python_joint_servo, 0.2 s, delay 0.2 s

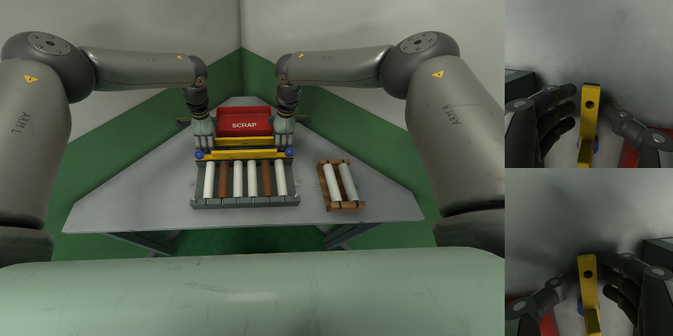R joints 94 12 -123 66 -65 22 -35, 605 -133 26, -11 0 -99, -99 -1 11, 31, tips 0 -25 145, 23 23 146, 0 24 147, -23 24 146. L joints 96 14 -127 68 -63 23 -35, 606 157 27, -10 1 -99, 99 0 -10, 31, tips 0 25 144, 23 -23 146, 0 -24 146, -23 -23 147. Torso joints 779. Base. Head -2 59. Camera 125 -2 640, 51 -2 -86, -3 -100 0
right.servo_j([1.646, 0.214, -2.152, 1.144, -1.134, 0.379, -0.615])
right.gripper.move(0.031)
right.move_thumb(0.000, -0.025, 0.145)
right.move_index(0.023, 0.023, 0.146)
right.move_middle(0.000, 0.024, 0.147)
right.move_ring(-0.023, 0.024, 0.146)
left.servo_j([1.679, 0.248, -2.209, 1.183, -1.099, 0.396, -0.611])
left.gripper.move(0.031)
left.move_thumb(0.000, 0.025, 0.144)
left.move_index(0.023, -0.023, 0.146)
left.move_middle(0.000, -0.024, 0.146)
left.move_ring(-0.023, -0.023, 0.147)
torso.move(0.779)
base.move(0.000, 0.000, 0.000)
head.move(-0.034, 1.027)

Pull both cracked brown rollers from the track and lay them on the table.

right.servo_j([1.685, 0.229, -2.137, 1.177, -1.164, 0.389, -0.610])
right.gripper.move(0.034)
right.move_thumb(0.000, -0.026, 0.145)
right.move_index(0.023, 0.025, 0.146)
right.move_middle(0.000, 0.025, 0.147)
right.move_ring(-0.023, 0.025, 0.146)
left.servo_j([1.719, 0.264, -2.194, 1.218, -1.128, 0.405, -0.605])
left.gripper.move(0.033)
left.move_thumb(0.000, 0.026, 0.145)
left.move_index(0.023, -0.025, 0.146)
left.move_middle(0.000, -0.025, 0.146)
left.move_ring(-0.023, -0.025, 0.147)
head.move(-0.036, 1.026)
